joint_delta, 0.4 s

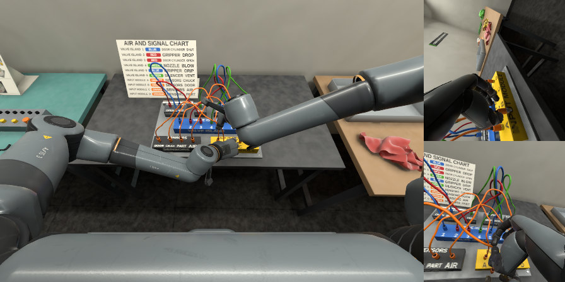R joints 90 56 -112 127 35 -59 144, 516 -28 217, 3 36 -93, 91 -39 -12, 0, tips 17 37 107, 24 51 109, 6 45 63, -14 42 56. L joints 59 40 -105 107 -15 -44 52, 472 -57 99, 59 9 -81, -23 97 -7, 24, tips 17 -27 124, 25 -67 125, 6 -67 124, -14 -67 121. Torso joints 772. Base. Head 0 57. Camera 120 0 713, 54 0 -84, 0 -100 0

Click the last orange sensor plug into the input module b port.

Rt500506497i499494496m500500500r500500500 L500500500500500500500499t500500500i500500500m500500500r500500500 B500500500
